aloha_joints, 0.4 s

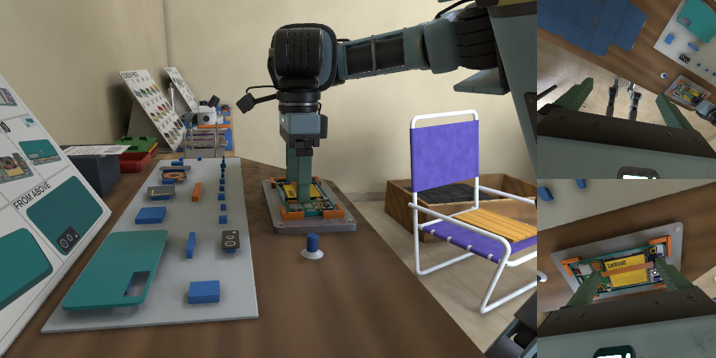R joints 100 65 -70 127 82 -95 75, 413 -290 31, 0 0 -100, -25 -97 0, 96. L joints 140 19 -74 86 -75 112 -108, 500 73 284, 0 0 -100, 0 -100 0, 110. Torso joints 320. Base. Camera 669 261 226, -33 -90 -30, -94 35 -1
[2.435, 0.330, -1.291, 1.500, -1.302, 1.952, -1.880, 1.00, 1.751, 1.135, -1.222, 2.223, 1.437, -1.661, 1.309, 0.88, 0.320, 0.000, 0.000, 0.000]

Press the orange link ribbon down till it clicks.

[2.435, 0.330, -1.291, 1.500, -1.302, 1.952, -1.880, 1.00, 1.756, 1.136, -1.217, 2.228, 1.444, -1.667, 1.312, 0.88, 0.320, 0.000, 0.000, 0.000]
